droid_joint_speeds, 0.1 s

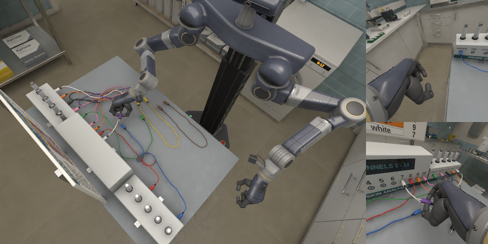R joints 59 51 -90 112 7 -85 100, 529 -225 77, 39 20 -90, 66 -74 12, 2, tips 18 35 105, 18 57 107, 7 45 62, -10 43 56, -22 42 51. L joints 101 97 -103 114 69 -35 69, 438 402 130, 24 -34 -91, -82 -58 0, 10, tips 17 -29 106, 18 -64 108, 7 -44 74, -10 -40 66, -21 -39 60. Torso joints 578. Base. Camera 745 275 982, -40 -26 -88, -68 73 10

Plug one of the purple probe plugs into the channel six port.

[-0.95, -0.02, 0.45, -0.53, -0.27, -0.72, 0.55, 1.00, 0.000, -0.010, 0.011, 0.000, 0.010, 0.011, 0.000, 0.000, 0.000, 0.000, 0.000, 0.000, 0.000, 0.000, 0.000, 0.00, 0.00, 0.00, 0.00, 0.00, 0.00, 0.00, 0.90, 0.000, 0.000, 0.000, 0.000, 0.000, 0.000, 0.000, 0.000, 0.000, 0.000, 0.000, 0.000, 0.000, 0.000, 0.000, 0.000, 0.000, 0.000, 0.00]
